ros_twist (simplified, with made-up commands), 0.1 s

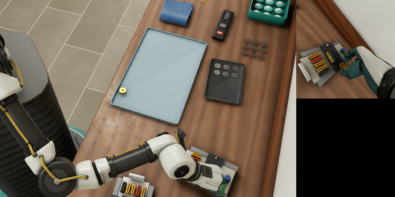R 454 -609 75, 0 0 -100, 89 -46 0, 31, tips 15 24 124, 24 70 125, 7 70 125, -10 40 66, -21 39 60. Base. Camera 105 -886 1192, 25 48 -84, 88 -47 0

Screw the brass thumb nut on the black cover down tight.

twist: {linear: {x: 0.001, y: 0.000, z: -0.008}, angular: {x: 0.01, y: -0.01, z: 1.34}}
gripper: {position: 0.032}
thumb: {thumb_x: 0.000, thumb_y: 0.000, thumb_z: 0.000}
index: {index_x: 0.000, index_y: 0.000, index_z: 0.000}
middle: {middle_x: 0.000, middle_y: 0.000, middle_z: 0.000}
ring: {ring_x: 0.000, ring_y: 0.000, ring_z: 0.000}
little: {little_x: 0.000, little_y: 0.000, little_z: 0.000}
cmd_vel: {linear: {x: 0.000, y: 0.000}, angular: {z: 0.00}}
